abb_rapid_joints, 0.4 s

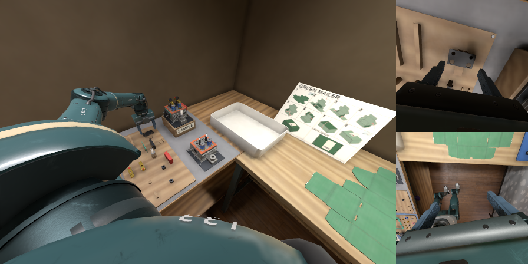R joints -13 131 40 98 -46 102 -148, 367 -310 493, 0 0 -100, 0 -100 0, 110. L joints 72 70 -105 41 -69 65 43, 389 674 47, 0 0 -100, 97 -26 0, 76. Torso joints 477. Base. Head 38 42. Camera 95 52 582, 58 46 -67, 62 -79 0
T_ROB_R: MoveAbsJ [-13.1,131.2,39.8,98.2,-46.3,101.5,-147.5], vmax, fine, tool0;
T_ROB_R: g_MoveTo 110.0;
T_ROB_L: MoveAbsJ [71.6,69.7,-104.7,41.4,-68.8,64.7,42.5], vmax, fine, tool0;
T_ROB_L: g_MoveTo 75.6;
Set_torso [477.5];
Set_base [0.0,0.0,0.0];
Set_head [38.0,42.1];

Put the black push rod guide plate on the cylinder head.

T_ROB_L: MoveAbsJ [70.0,68.1,-104.2,37.2,-67.2,64.8,39.7], vmax, fine, tool0;
Set_base [-0.1,0.0,0.0];
Set_head [37.9,42.0];
